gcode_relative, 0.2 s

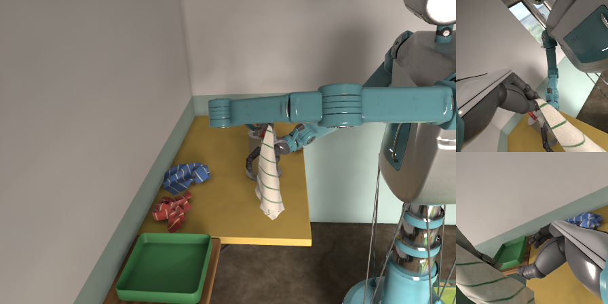R 536 -3 193, 26 90 -35, 96 -28 0, 56, tips 15 11 125, 21 83 126, 4 83 125. L 502 76 392, -25 -47 -85, 39 75 -53, 0, tips 13 -40 125, 24 -47 125, 4 -48 126. Base. Camera 447 1077 865, 16 -86 -48, -99 -13 -8

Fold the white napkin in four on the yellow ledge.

T1 G91 G1 X22.8 Y16.8 Z2.4 A1.4 B-0.2 C4.1 S64.9
T1 M100 (thumb) -0.1 -2.5 0.0
T1 M100 (index) 0.0 3.3 0.0
T1 M100 (middle) 0.0 3.2 0.0
